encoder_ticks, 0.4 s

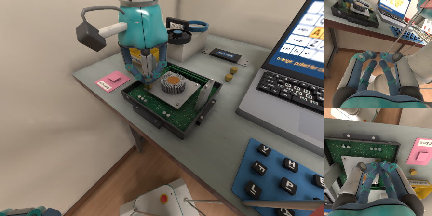R joints 89 36 -93 111 86 -70 104, 364 -78 908, 1 0 -100, 98 -19 1, 1, tips 0 -8 123, 7 0 123, 0 7 123, -7 0 123. L joints -16 55 -45 134 -84 23 -102, 169 99 872, 19 -95 -26, -33 -31 89, 13, tips 0 14 123, 13 0 124, 0 -13 124, -13 0 123. Torso joints 477. Base. Head -21 50. Camera 147 -28 1065, 60 -23 -77, -36 -93 0
3061,2458,985,3316,3022,1253,3236,1,0,-8,123,7,0,123,0,7,123,-7,0,123,1865,2676,1540,3572,1095,2312,888,13,0,14,123,13,0,124,0,-13,124,-13,0,123,477,0,0,2048,1806,2617

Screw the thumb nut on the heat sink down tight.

3033,2455,1004,3307,3011,1237,3725,0,0,-5,122,1,0,121,0,1,120,-1,0,121,1866,2678,1541,3574,1094,2312,892,13,0,14,123,14,0,124,0,-13,124,-13,0,123,475,0,0,2048,1806,2617
